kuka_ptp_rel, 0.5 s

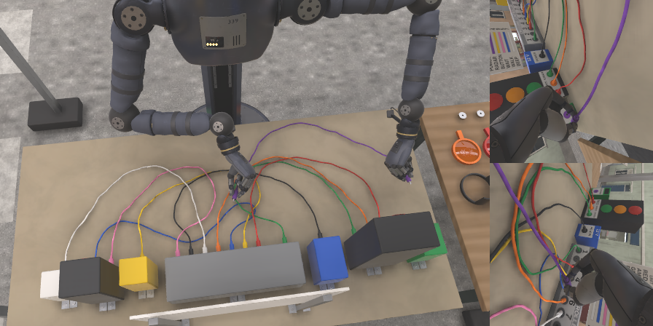R joints 27 20 -70 114 -16 -72 -6, 475 -1 85, 69 -36 -63, 42 91 -6, 1, tips 13 34 124, 18 56 125, 6 45 63, -10 43 56, -22 42 51. L joints 18 91 -58 98 -53 -1 62, 474 545 83, 60 50 -62, -46 85 24, 0, tips 10 -35 123, 19 -56 126, 7 -45 63, -10 -43 56, -22 -42 51. Torso joints 771. Base. Camera 867 -47 1274, -38 6 -92, 11 99 2

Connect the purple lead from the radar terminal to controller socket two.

R: PTP_REL {A1 13.25, A2 -7.39, A3 -1.63, A4 -21.38, A5 20.78, A6 17.95, A7 -14.15}
R: GRIP(0.0)
L: PTP_REL {A1 9.28, A2 -17.36, A3 8.70, A4 -23.25, A5 -3.08, A6 29.16, A7 -20.61}
L: SET_thumb({thumb_x 3.2, thumb_y 10.1, thumb_z 4.2})
L: SET_index({index_x -1.2, index_y -8.6, index_z 4.5})
L: SET_middle({middle_x 0.0, middle_y -1.0, middle_z -0.9})
